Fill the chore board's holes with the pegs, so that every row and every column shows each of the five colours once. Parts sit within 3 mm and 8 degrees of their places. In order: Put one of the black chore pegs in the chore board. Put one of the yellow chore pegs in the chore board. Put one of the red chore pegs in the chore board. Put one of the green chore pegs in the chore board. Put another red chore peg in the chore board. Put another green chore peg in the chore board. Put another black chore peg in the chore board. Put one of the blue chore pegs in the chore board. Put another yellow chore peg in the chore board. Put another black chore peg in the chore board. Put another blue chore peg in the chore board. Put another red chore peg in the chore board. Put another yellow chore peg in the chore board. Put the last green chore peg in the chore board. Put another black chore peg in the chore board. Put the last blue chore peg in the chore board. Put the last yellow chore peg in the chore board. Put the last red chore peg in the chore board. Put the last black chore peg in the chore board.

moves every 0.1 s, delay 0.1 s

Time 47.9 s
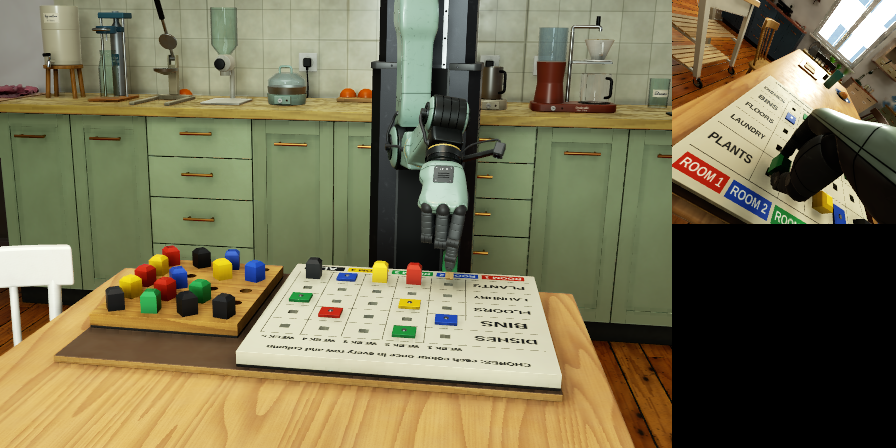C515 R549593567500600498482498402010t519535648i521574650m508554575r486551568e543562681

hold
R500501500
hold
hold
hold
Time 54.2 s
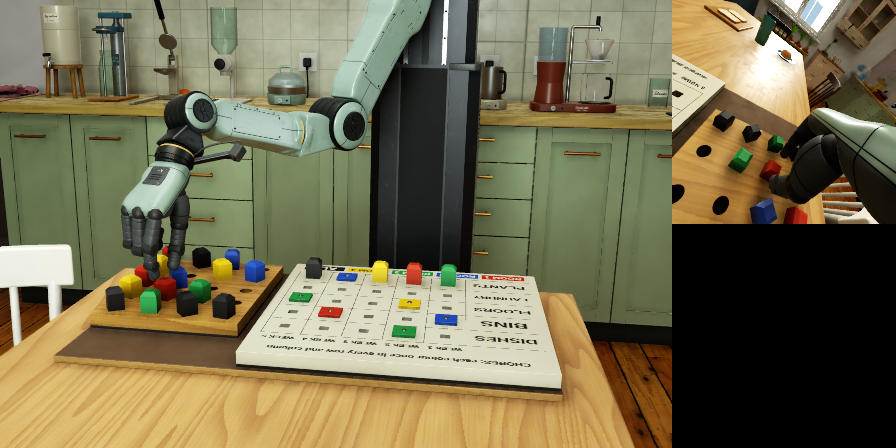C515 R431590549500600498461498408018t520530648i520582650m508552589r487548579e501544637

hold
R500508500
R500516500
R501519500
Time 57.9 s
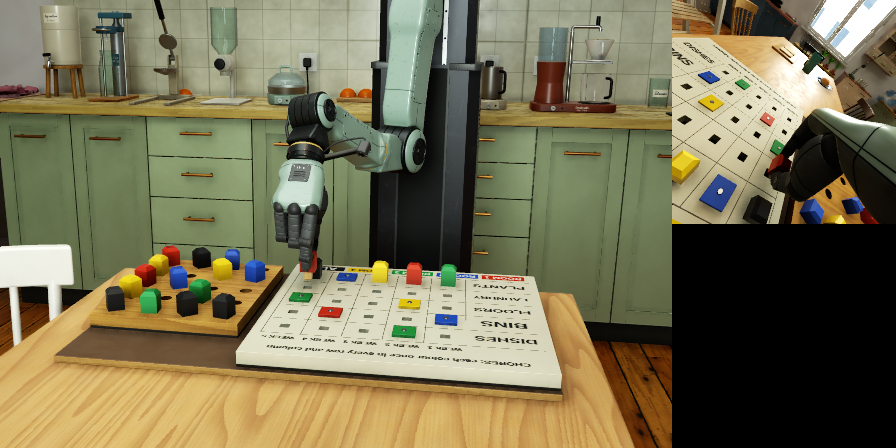C515 R488592562500600499482499402010t519535648i521574650m508554576r487551568e535561662

R500501500
R500501500
hold
hold
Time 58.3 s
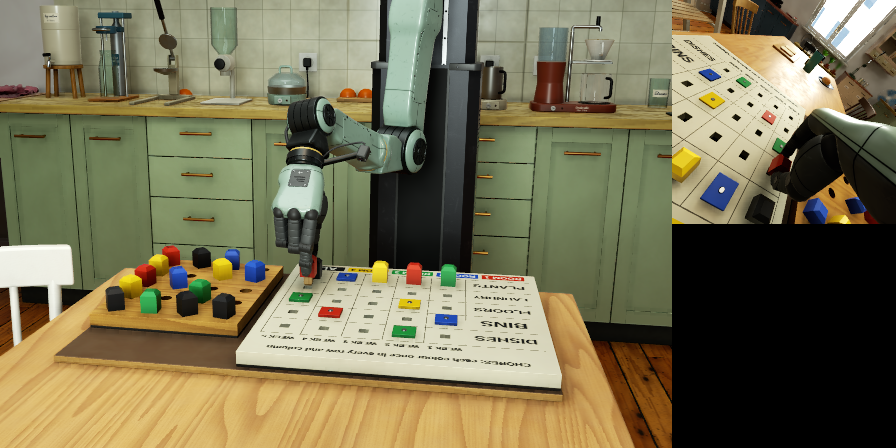C515 R488594563500600499482499402010t519535648i521574650m508554576r487551568e535561663

R500500500499501500500
R500500499
R500502499
R499503499500500501500
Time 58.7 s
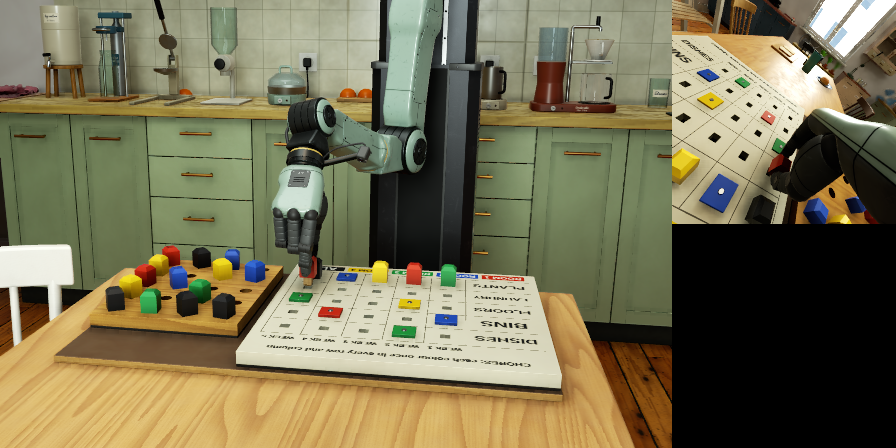C515 R488594562500600498481498402010t519535648i521574650m508554576r487551568e535561663

R500504500
R500505500
R500505500
R500504500
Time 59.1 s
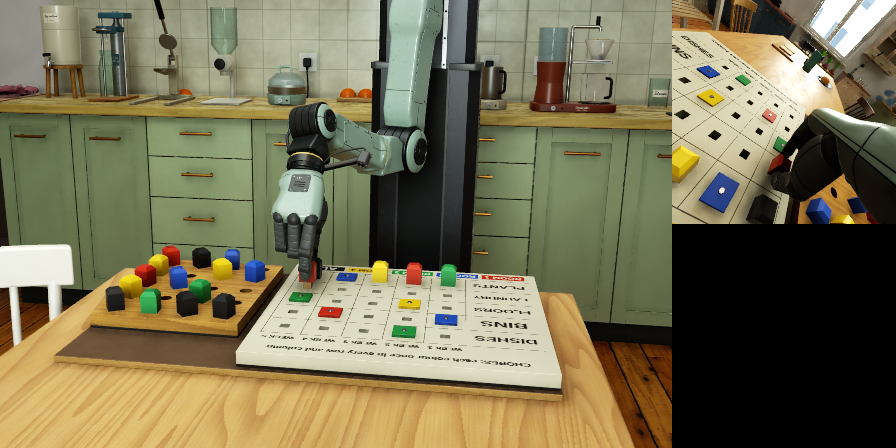C515 R488596562499600498481498402010t519535648i521574650m508554576r487551568e535561663

R500504500
R500505500
R500505500
R500505500
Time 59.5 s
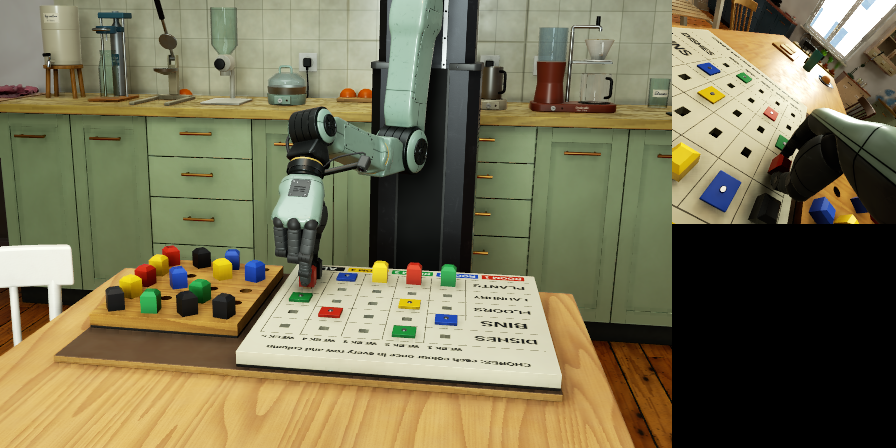C515 R488598562499600498481498402010t519535648i521574650m508554576r487551568e536561664

R500503500
R500501500
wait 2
Rt501507498i501493498r500501500
Rt500501500i500499500r500500501
Rt500499500i500501500r500499500
Rr500499500
Rt500499500i500501500
Rt500499500i500501500
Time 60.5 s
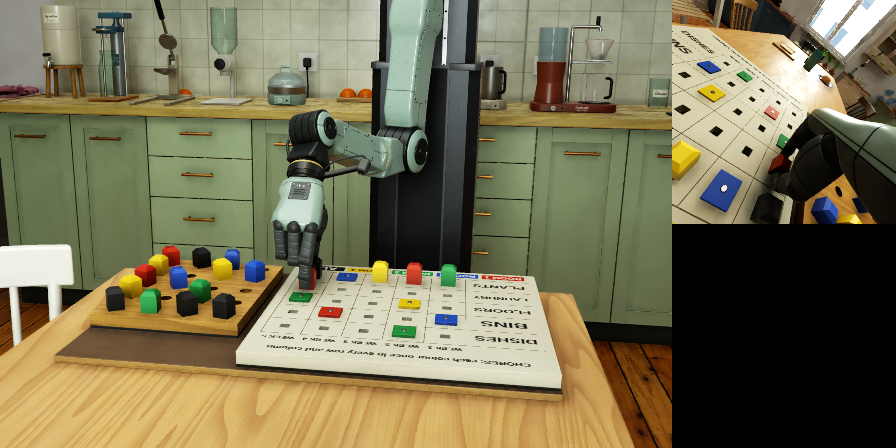C515 R488599562499600498481498402012t519533648i521576650m508554576r487550568e536561664

Rt500495500i499505500m500500501
Ri499507499m500499506r500499505
Ri499505500m500499505r500499506
Rt501500500m500499509r500499507
R500497500r500499507
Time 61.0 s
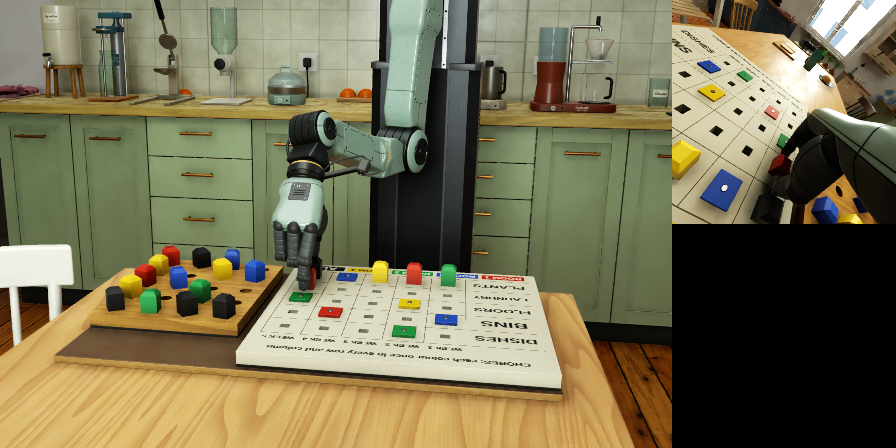C515 R488599562499600498481498402020t519529648i520582650m508553581r487549572e536561664

R500493500t500501500i500499500m500500506
R500487500r500500503
R500479500m500500502
R491477495r500500501
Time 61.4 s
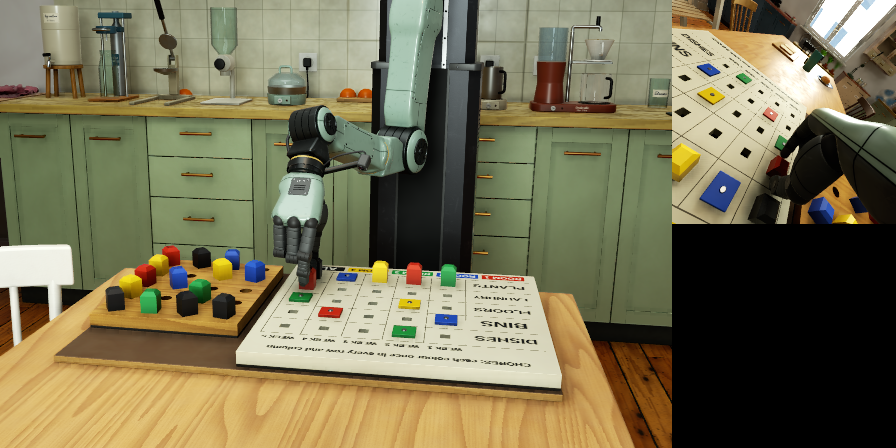C515 R488596562499600498481497402019t519530648i520583650m508552588r487548579e536561664

R474482487500499500500
R462489482500497499500
R457496480501497499500
R456499479501497500500
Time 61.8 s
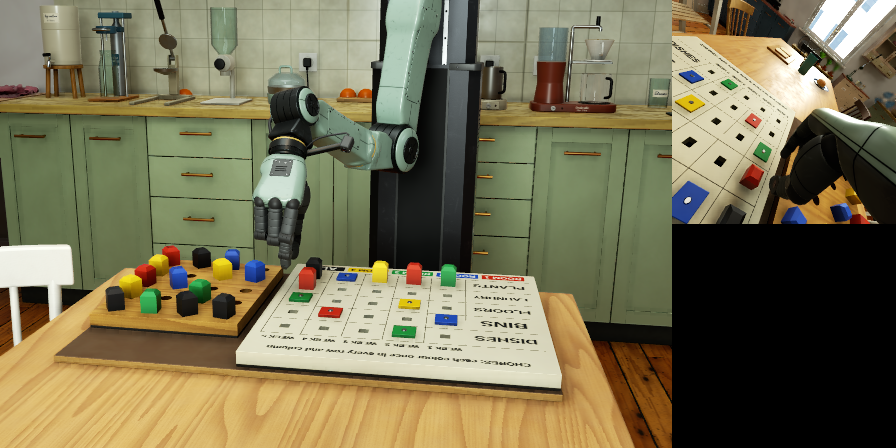C515 R478588557500600497483497402019t519530648i520583650m508552589r487548580e528558655

R456499479500497501500
R456499479499497501500
R456500479499497501500
R457500479500497500500
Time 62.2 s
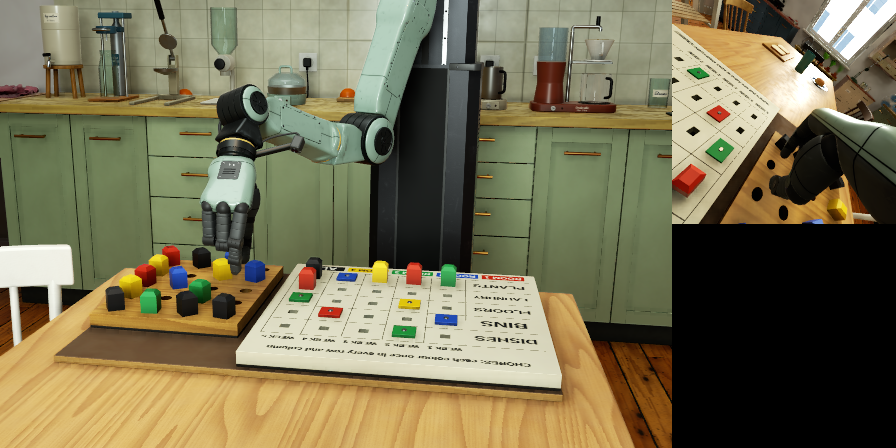C515 R459588548500600498488498401019t519530648i520583650m508552589r487548580e513551642

R457500479500497500500
R460500481499497501500
R464501483499498501500
R468502484500498501500
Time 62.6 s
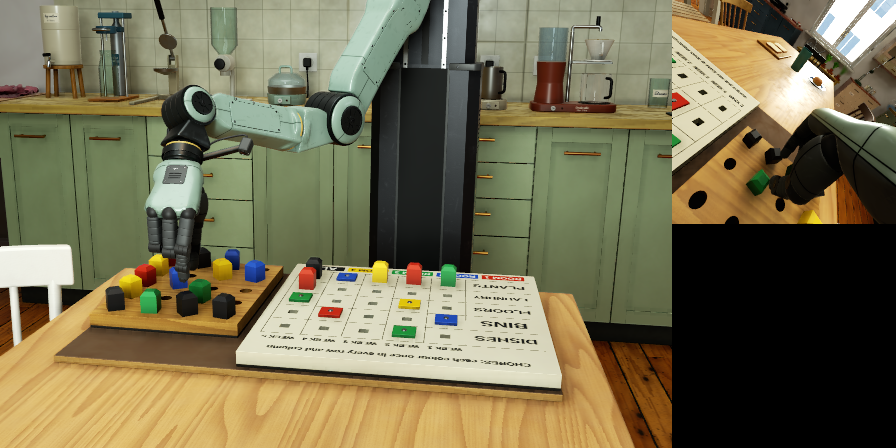C515 R440588539501600499493499400019t519530648i520583650m508552589r487548580e498539631

R475505488
R484507492499499501500
R493505496
hold
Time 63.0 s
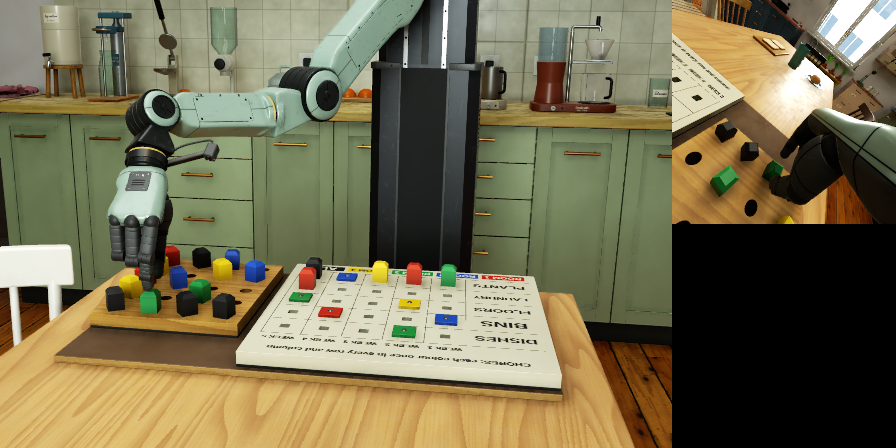C515 R429590534501600499495499400019t519530648i520583650m508552589r487548580e487527624

R501501500
hold
hold
hold
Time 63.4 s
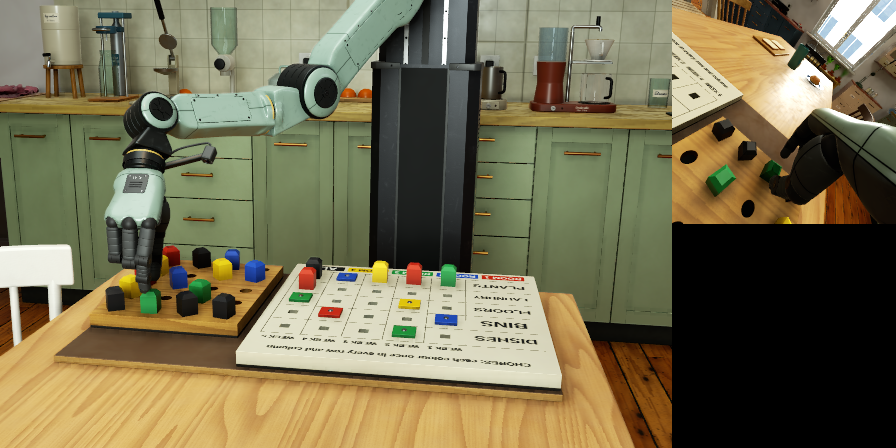C515 R428590534500600498495498400019t519530648i520583650m508552589r487548580e487527624

R500508500
R500516500
R500519499
R500517499
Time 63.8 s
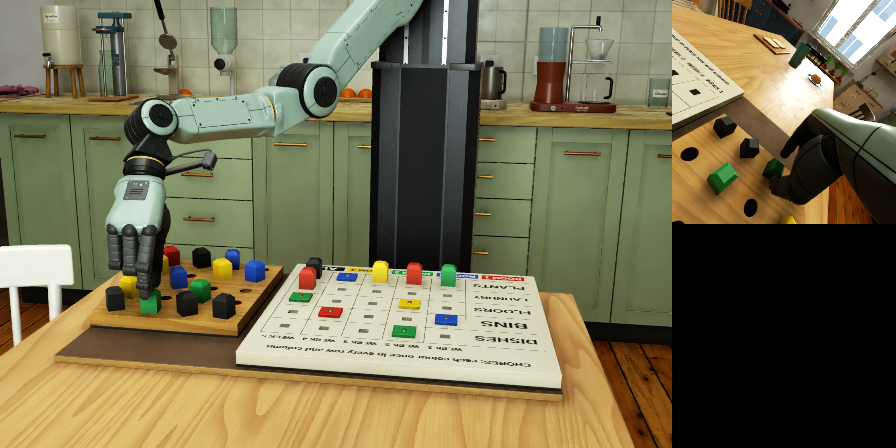C515 R428594534500600498496498400019t519530648i520583650m508552589r487548580e487526623

R500510500
hold
hold
hold
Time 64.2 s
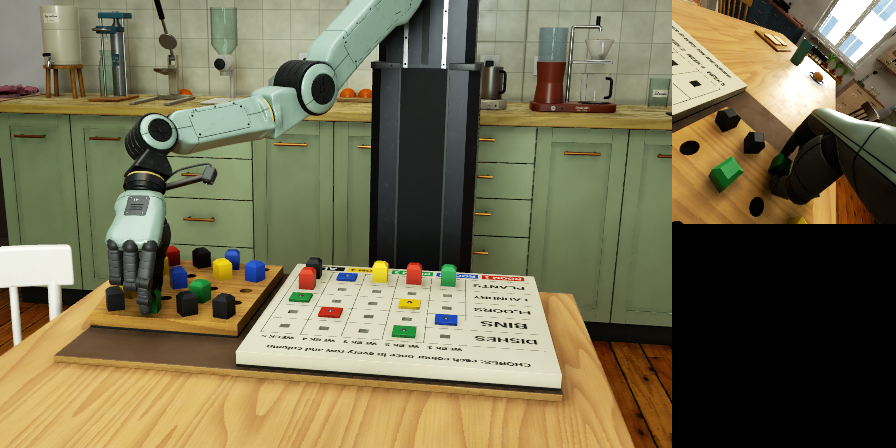C515 R428599534500600498496498400019t519530648i520583650m508552589r487548580e486525623

hold
Rt500502501i500495500
Rt500504500i501494500
Rt500505500i501494500
Rt500505500i501494500
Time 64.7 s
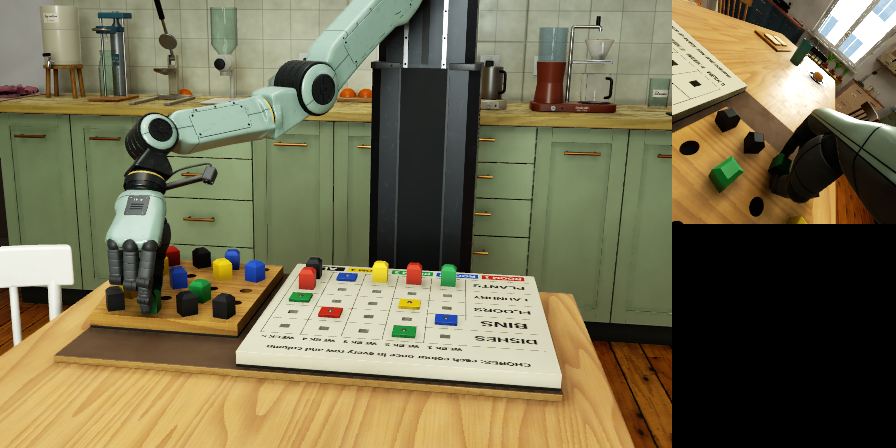C515 R428599534500600498495498400015t519531649i520579650m508552589r487548580e486525623

Rt500504500i500494500
Rt500502499i500496499
Rt501508498i501492497m500500498r500500498
Rt501514496i502487495m500500496r500500496
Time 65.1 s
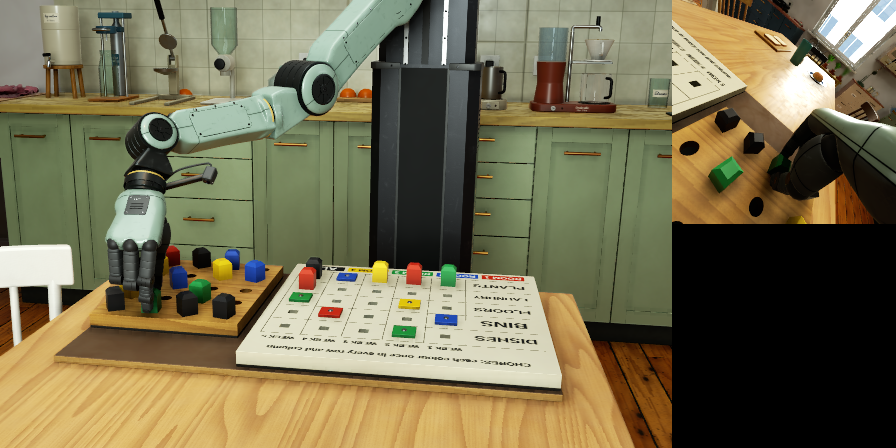C515 R428599534500600498495498400011t519534649i521575651m508552589r487548580e486525623

R501497500t501516496i502486496
R501493500i502486496m500500496r500500496
R500485500t502516496m500500496r500500497
R500476500t502515496m500500496r500500497
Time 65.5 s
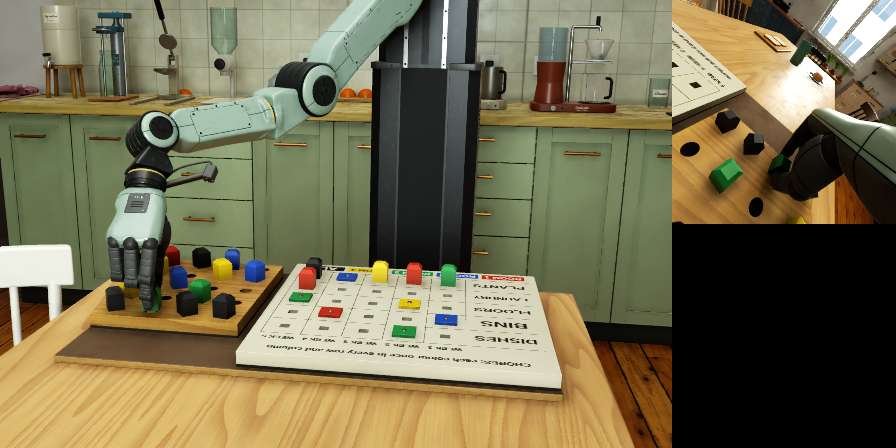C515 R428597534500600498495498400009t519535648i521574650m508552585r487548575e487526623

R505473502m500500496r500501497
R515476505500501500500
R522479508m500500496r500501497
R530485510501502499500
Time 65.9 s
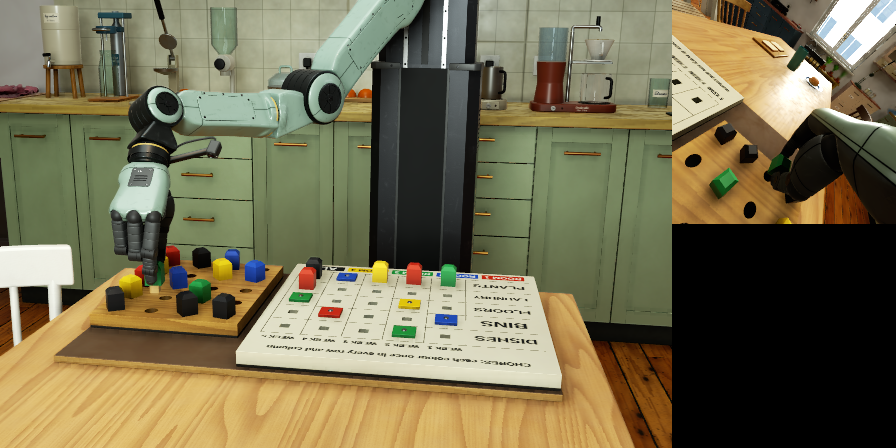C515 R431587535500600498495498400009t519535648i521574650m508552580r487549571e490531626

R537494513501502499500m500501497r500501497
R543500515500502500500
R545501516500502500500
R547501517501502499500m500501499r500502499
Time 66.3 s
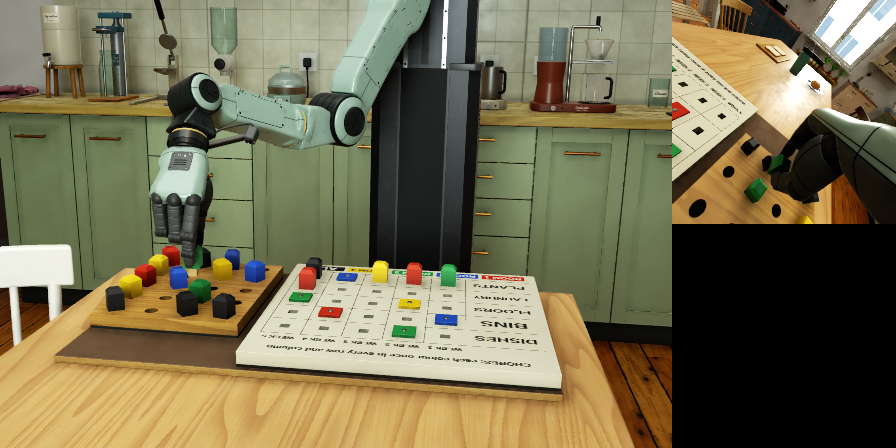C515 R446583540499600498492498400009t519535648i521574650m509553576r487550568e503543633

R547501517501502499500
R547501517500502499500
R546501517500503499500
R547501516
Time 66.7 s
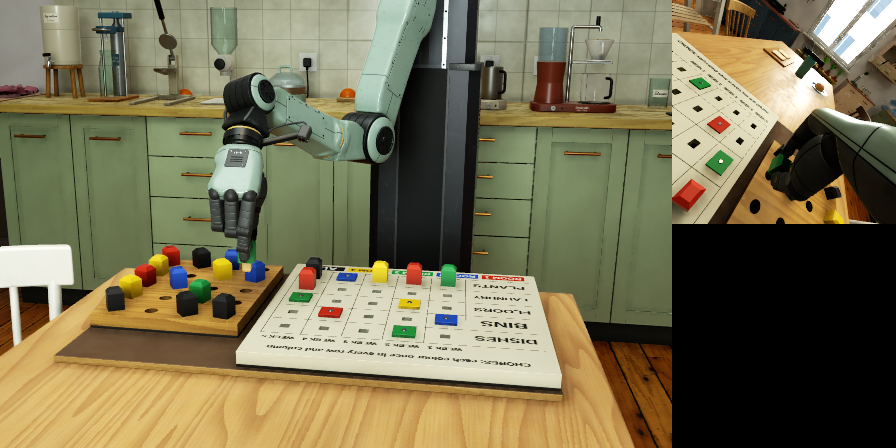C515 R467583547499600498488498401010t519535648i521574650m509554575r487552567e517553643

R547501516501502499500
R547501517501502499500
R547502517500502499500
R542508515500502499500
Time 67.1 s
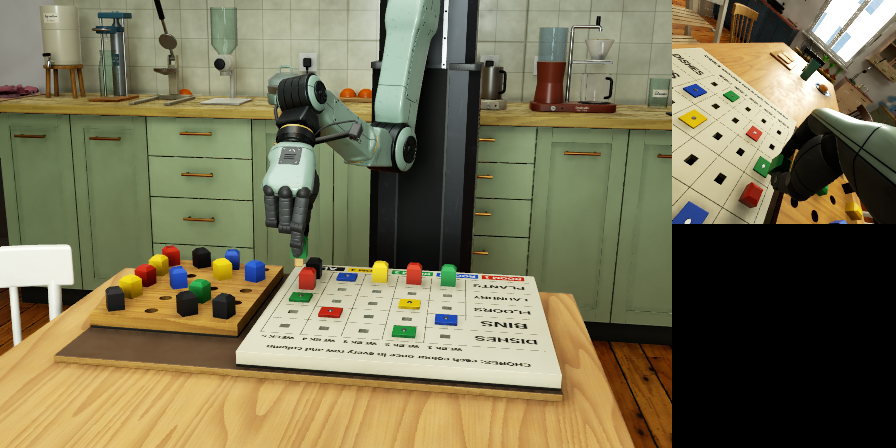C515 R488583555499600498484498401010t519535648i521574650m509554575r487552567e530559654

R533519512501502500500
R521524507
R509521503500500499500
R502514500
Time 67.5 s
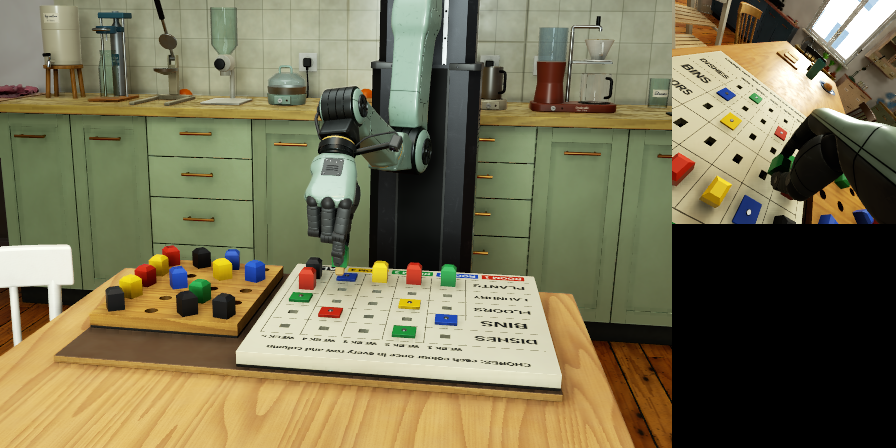C515 R502589560499600498481498402010t519535648i521574650m509554575r487552567e538561665

R500506500
R500502500
R500501500
hold
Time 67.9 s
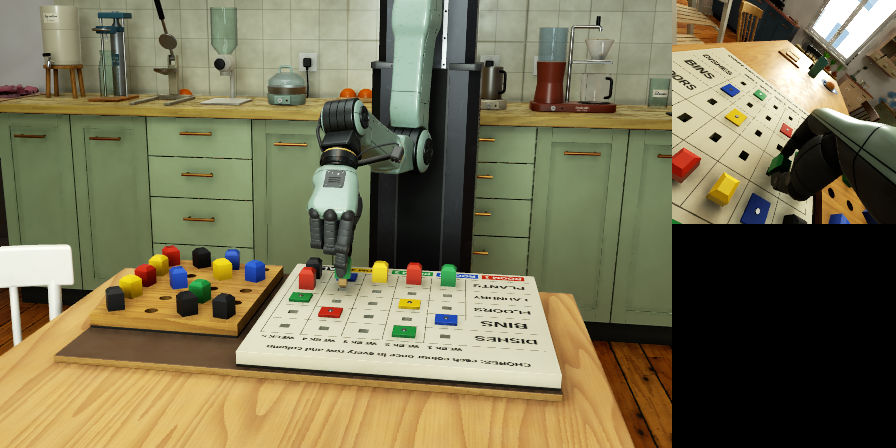C515 R503593560500600498482498402010t519535648i521574650m509554575r487552567e539561666

hold
R499501500500501500500
R499501499501502500500
R499502498
R500503499
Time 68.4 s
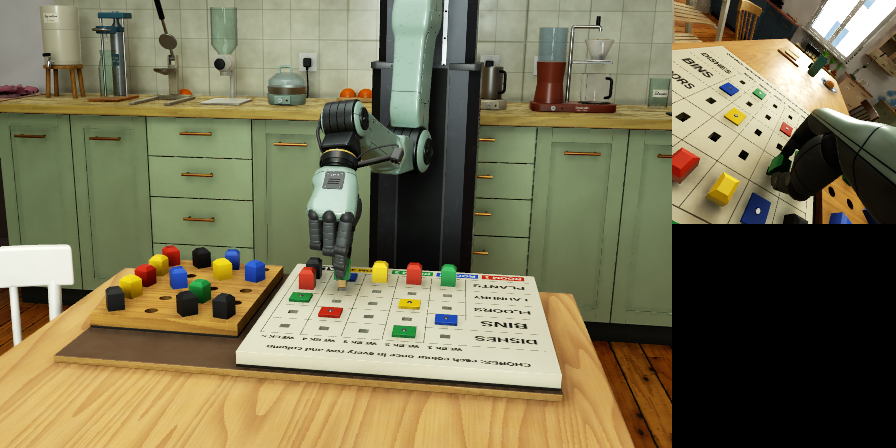C515 R503594560500600499480499402010t519535648i521574650m509554575r487552567e539561666

R500504500t503515496
R500504500
R500505500
R500505500
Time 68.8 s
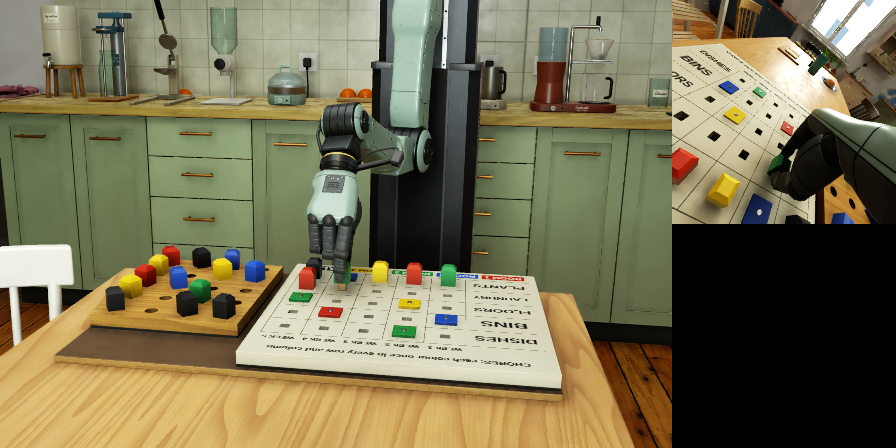C515 R503595560500600499480499402010t520535648i521574650m509554575r487552567e539561666

R500505500
R500505500
R500504500
R500504500
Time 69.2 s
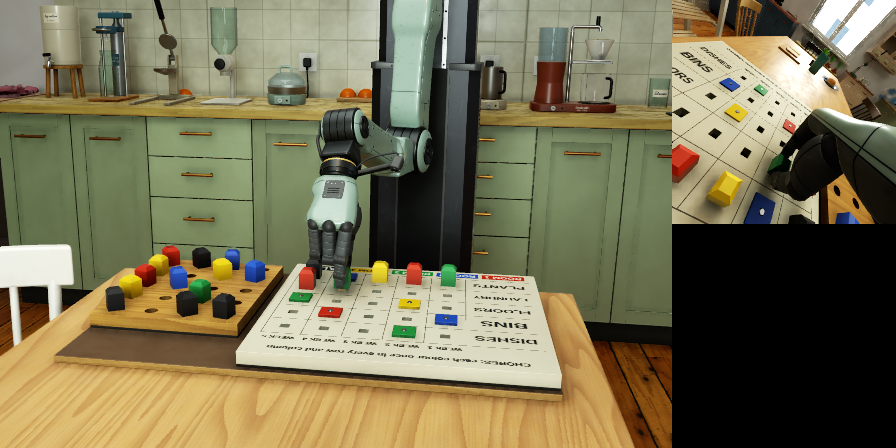C515 R503598560500600499480499402010t520535648i521574650m509554575r487552567e539561667

R500504500
hold
hold
Rt501508498i501493498
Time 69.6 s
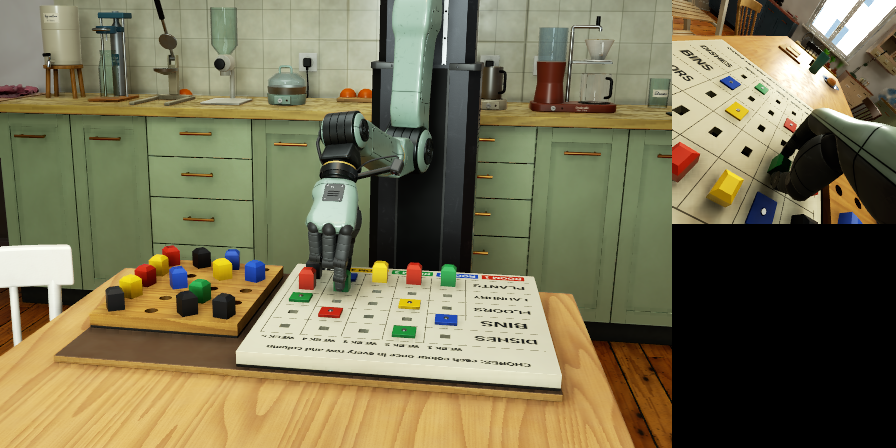C515 R503599560500600499480499402011t520534649i521574650m509554575r487552567e539561667

Rt500499500i500499500
Ri500501500
hold
Rt500499500i500501500
Ri500501500
Rt500495500i499505500m500500501r500500501
Ri499507499m500500502r500498505
Rt500497500i499505500m500498509r500498506
Rt500501500m500500507r500499506
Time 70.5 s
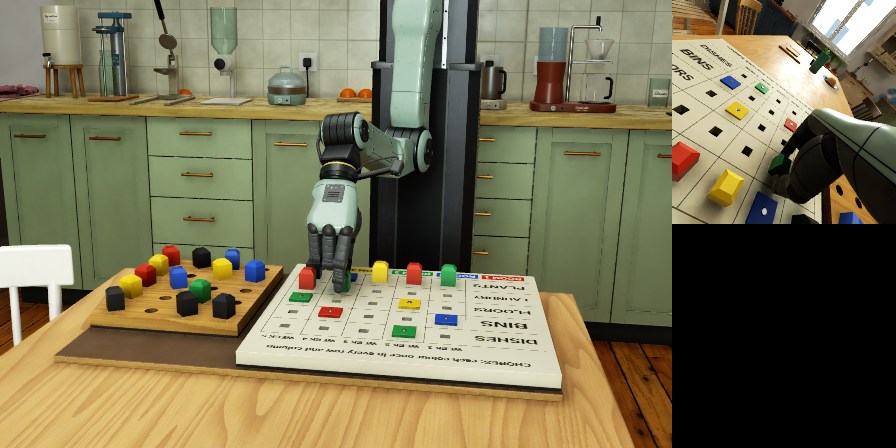C515 R503599560500600499480499402019t519529649i520580650m509554576r487551569e539561667

R500497500m499500507r500499506
R500493500m499501504r500499506
R500486500r500498505
R500479500m500500503
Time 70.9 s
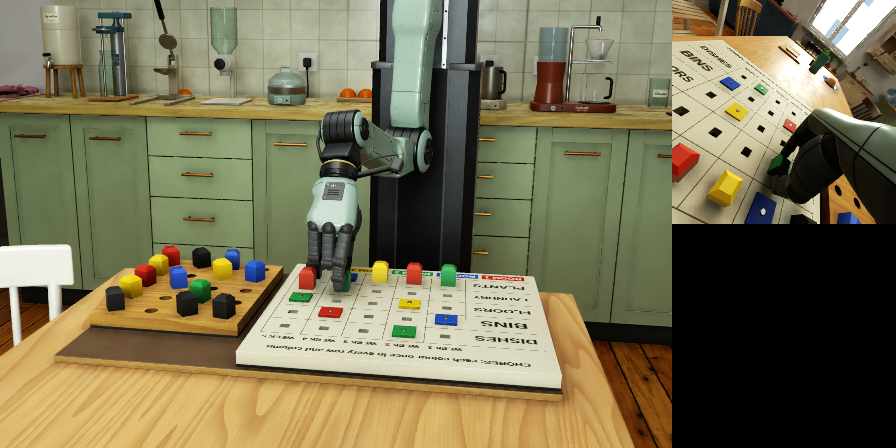C515 R503598560500600499480499402019t519530649i520583650m508553585r487549577e539561667

R492477494500501500500
R477481484500503500500m500500502
R465489476500504500500m500500502
R461496473500505500500
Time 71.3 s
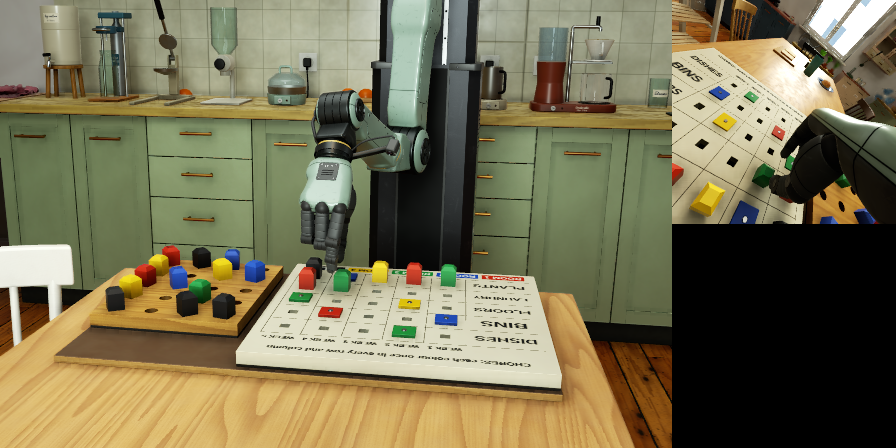C515 R498589557500600499478499403019t519530649i520583650m508553588r487548580e536560661

R460499473500505500500
R460499473500505500500m500500501
R461499473499505501500
R461500472499505501500
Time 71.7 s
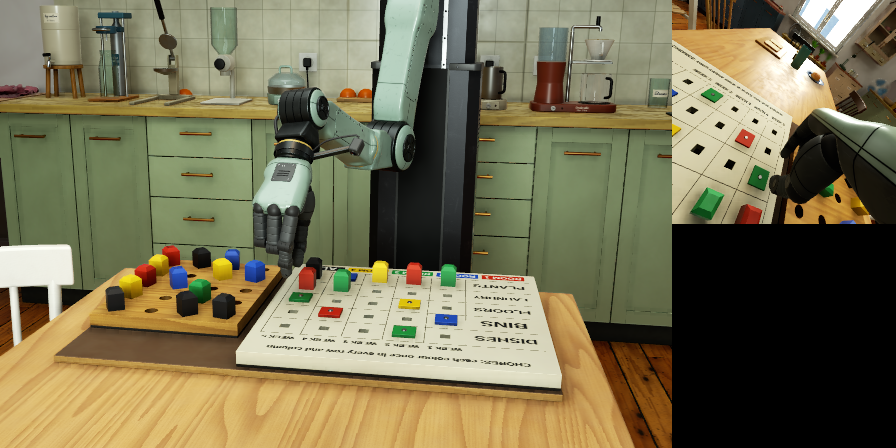C515 R480588545501600499471500404019t519530649i520583650m508553589r487548580e526556646

R461501473500505501500
R462502474500505501500
R469504479499504501500
R480506486499503501500
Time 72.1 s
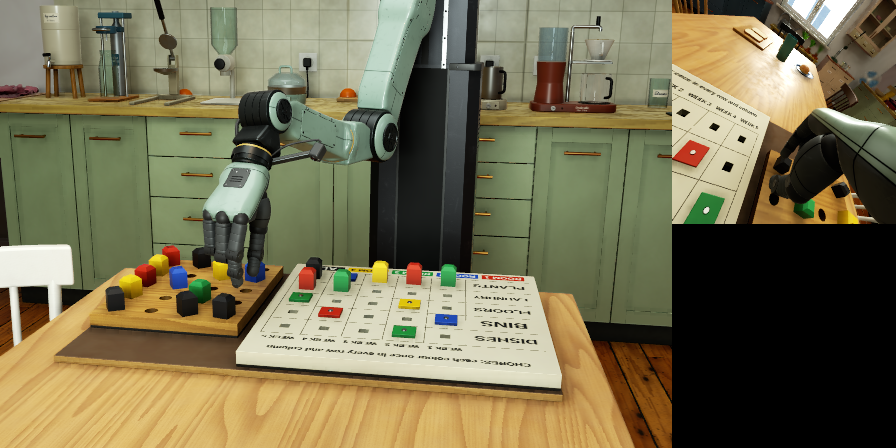C515 R463588533501600500464500407018t519530649i520583650m508553590r487548580e516548633

R490506493
hold
hold
hold
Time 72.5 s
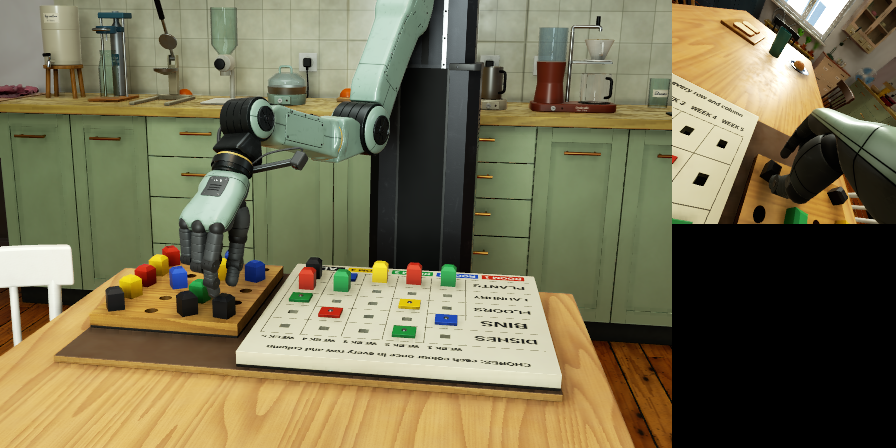C515 R457590529500600499461499408018t519530649i520583650m508553590r487548580e512545630

hold
R500508500
R500516500
R500520500
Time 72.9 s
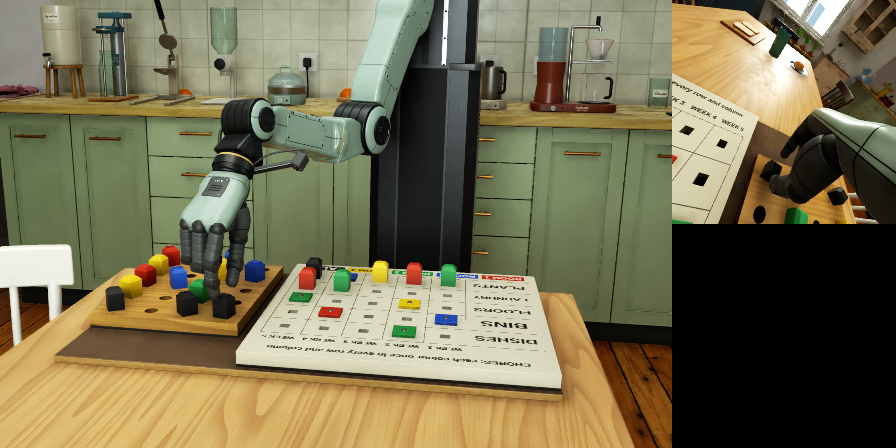C515 R457592529500600499461499408018t519530649i520583650m508553590r487548580e513545630

R500518500
R500511500
hold
hold
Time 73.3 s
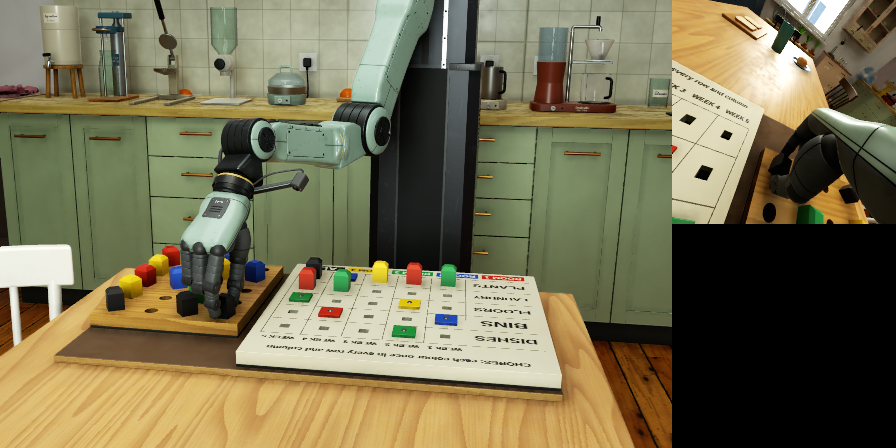C515 R457599529500600499461499408018t519530649i520583650m508553590r487548580e513546630

Rt500502500i500497500
Rt500505500i501494500
Ri501494500
Rt500504500i501494500
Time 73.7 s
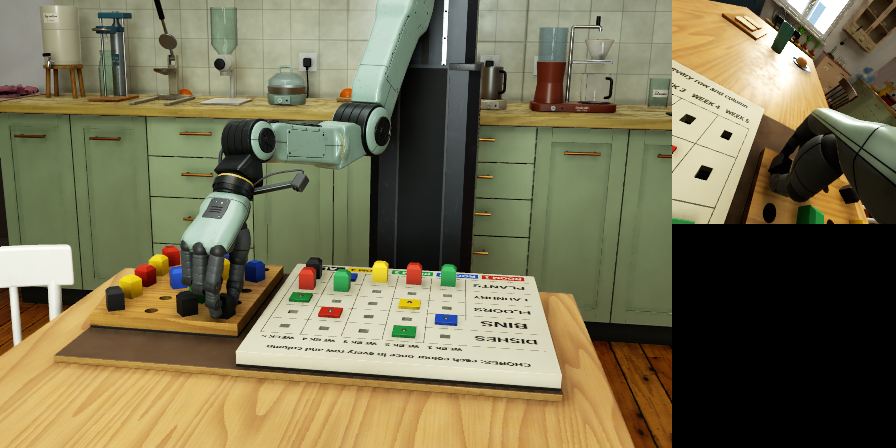C515 R457599529500600499461499408013t520533649i520579650m508553590r487548580e513546630

Rt500504500i501494500
Rt500502499i500496499
Rt501508498i501491497m500500497r500501497
Rt501514496i502486495m500499496r500500496
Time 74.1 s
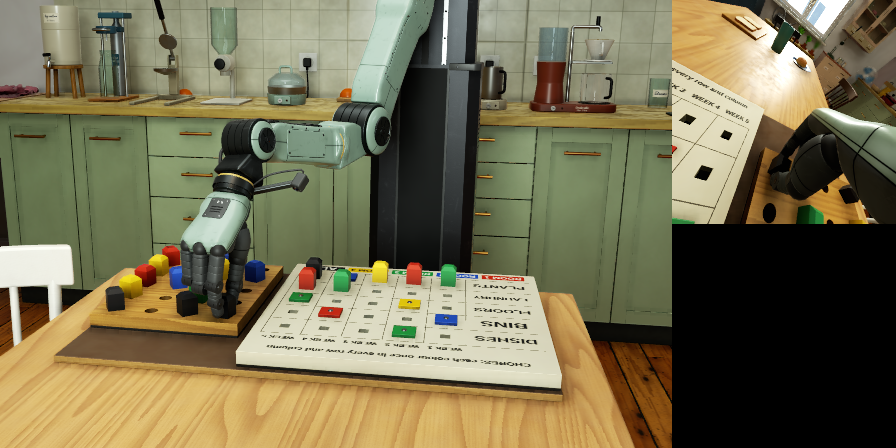C515 R457599529500600499461499408011t519534649i521575651m508553590r487548580e513546630

R500499500t501516496
R500495500t501517496i502486496m500500496r500500497
R500489500t502516496m500500496r500500497
R500480500m500500496r500500497
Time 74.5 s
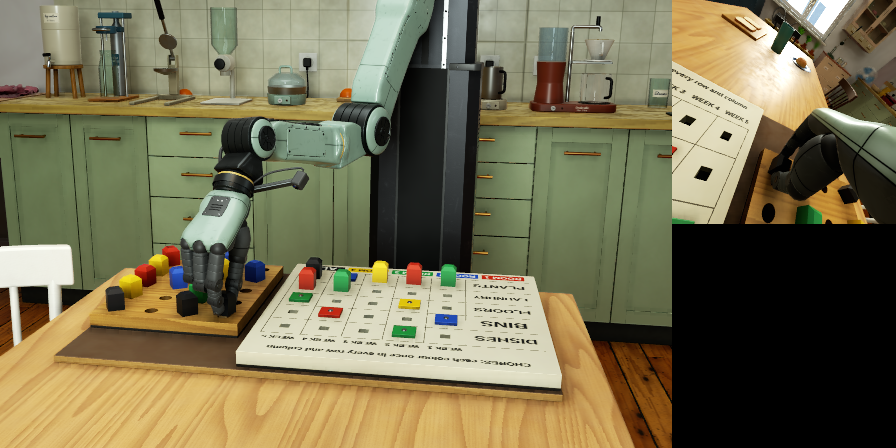C515 R457597529500600499461499408009t519536649i521575650m508553585r487548575e513546630

R502473501m500500496r500501497
R513470506500499500500m500500496r500501497
R526473512500498500500
R536483517500496500500m500500497r500501497
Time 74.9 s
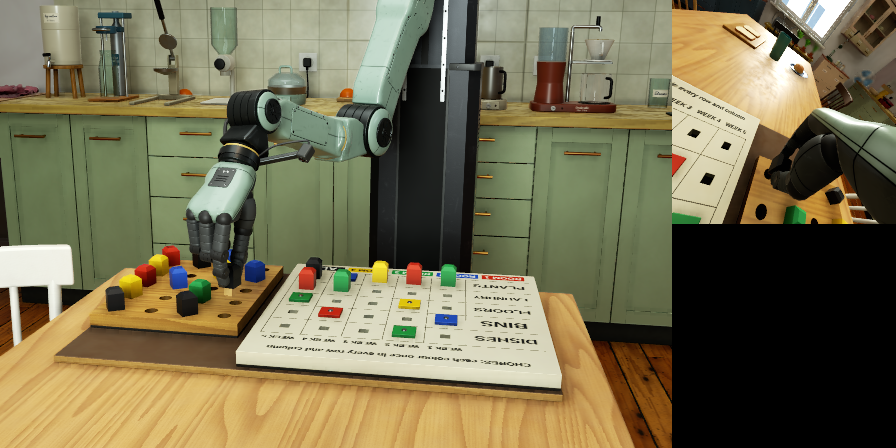C515 R461586531499600498462498407009t519536649i521575650m508553579r487549571e514546631

R541494520500495500500
R543500521501496499500m500501498r500501498
R543501521501496499500
R543501521500495499500m500501499r500502499
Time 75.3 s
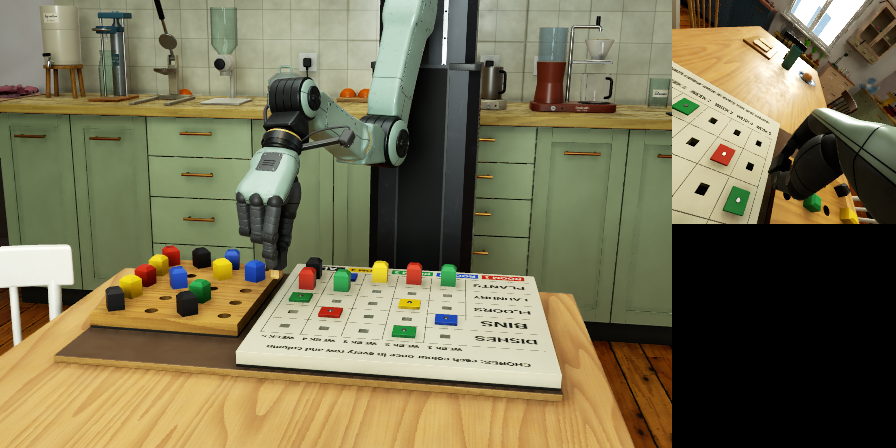C515 R479583539499600498468498405009t519536649i521575650m508553577r487550568e523553640

R544501521500495499500
R544501521501495499500
R544501521501495499500
R544502521501495499500
